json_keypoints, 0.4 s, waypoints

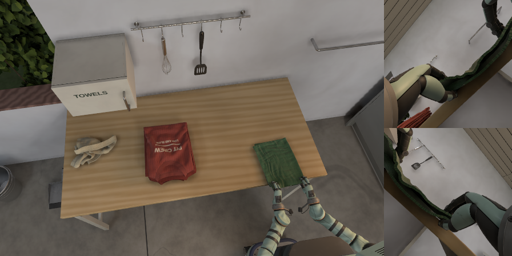R 494 -85 813, 86 6 -51, 51 3 86, 13, tips 13 26 104, 18 50 106, 4 53 105. L 491 80 812, 85 -3 -52, -52 2 -85, 12, tips 13 -27 105, 18 -51 106, 4 -53 106. Base. Camera 138 614 2335, 46 -7 -89, -14 -99 0
{"right": {"points": [391.7, -91.8, 874.7, 486.0, -85.5, 798.9, 502.9, -84.3, 827.3], "thumb": [13.0, 25.8, 104.5], "index": [17.9, 50.3, 105.6], "middle": [3.6, 52.6, 105.3]}, "left": {"points": [388.7, 84.0, 873.9, 482.9, 80.6, 797.9, 499.5, 80.0, 825.2], "thumb": [12.9, -27.0, 104.8], "index": [17.6, -50.5, 105.7], "middle": [3.5, -52.6, 105.8]}, "base": [0.0, 0.0, 0.000]}

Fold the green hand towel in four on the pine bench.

{"right": {"points": [390.6, -91.5, 874.1, 487.2, -85.0, 802.6, 497.7, -84.3, 819.6], "thumb": [13.1, 32.7, 104.5], "index": [17.9, 40.5, 104.9], "middle": [3.6, 44.8, 105.4]}, "left": {"points": [387.6, 84.3, 875.3, 483.9, 80.8, 803.1, 494.5, 80.4, 820.0], "thumb": [13.0, -35.3, 104.2], "index": [17.7, -40.7, 105.2], "middle": [3.5, -42.6, 105.1]}, "base": [0.0, -0.2, 0.000]}
